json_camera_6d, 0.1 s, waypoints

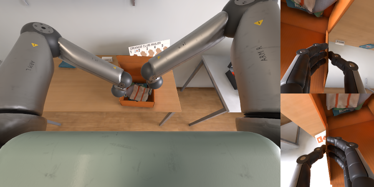R 97 -105 666, 13 -20 97, -97 -24 8, 0, tips 0 -8 144, 23 8 145, 0 8 146, -23 8 146. L -132 -106 692, -10 -38 92, -98 19 -3, 0, tips 0 8 143, 23 -7 145, 0 -8 146, -23 -8 146. Base. Head 0 60. Camera 1621, 0 -49 -87
{"right": {"position": [0.097, -0.105, 0.666], "rotation": [-0.218, 0.949, 0.227, -0.968, -0.240, 0.075], "gripper": 0.000, "thumb": [0.000, -0.008, 0.144], "index": [0.023, 0.008, 0.145], "middle": [0.000, 0.008, 0.146], "ring": [-0.023, 0.008, 0.146]}, "left": {"position": [-0.132, -0.106, 0.692], "rotation": [0.167, 0.906, 0.388, -0.981, 0.193, -0.027], "gripper": 0.000, "thumb": [0.000, 0.008, 0.143], "index": [0.023, -0.007, 0.145], "middle": [0.000, -0.008, 0.146], "ring": [-0.023, -0.008, 0.146]}, "base": [0.000, 0.000, 0.000], "head": [0.001, 1.051]}

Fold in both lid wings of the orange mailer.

{"right": {"position": [0.096, -0.107, 0.665], "rotation": [-0.218, 0.949, 0.228, -0.968, -0.241, 0.076], "gripper": 0.001, "thumb": [0.000, 0.004, 0.138], "index": [0.023, 0.003, 0.143], "middle": [0.000, 0.004, 0.144], "ring": [-0.023, 0.001, 0.143]}, "left": {"position": [-0.133, -0.108, 0.693], "rotation": [0.168, 0.906, 0.389, -0.981, 0.194, -0.028], "gripper": 0.000, "thumb": [0.000, -0.002, 0.138], "index": [0.023, -0.004, 0.144], "middle": [0.000, -0.002, 0.143], "ring": [-0.023, -0.001, 0.143]}, "base": [0.000, 0.000, 0.000], "head": [-0.002, 1.050]}
